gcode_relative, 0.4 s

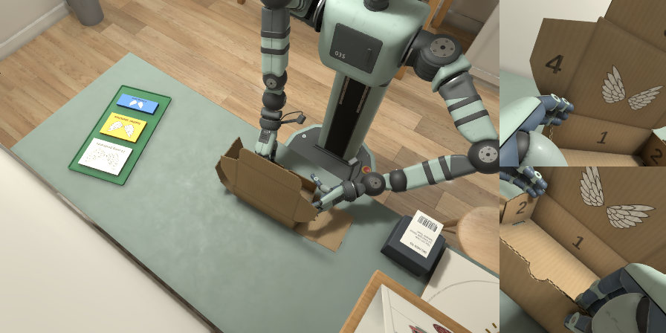R 475 -51 902, 2 25 -97, 100 7 3, 0, tips 13 38 103, 17 47 104, 3 47 105, -10 47 101. L 521 87 923, 17 -95 -27, -98 -15 -10, 81, tips 13 25 94, 17 -104 95, 4 -104 96, -6 -103 93. Base. Camera 952 234 1878, -38 -30 -88, -58 82 -3

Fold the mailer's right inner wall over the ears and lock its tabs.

T2 G91 G1 X-1.3 Y0.1 Z-4.1 A0.5 B-2.6 C0.0 S80.6
T2 M100 (ring) -1.0 -0.7 0.1
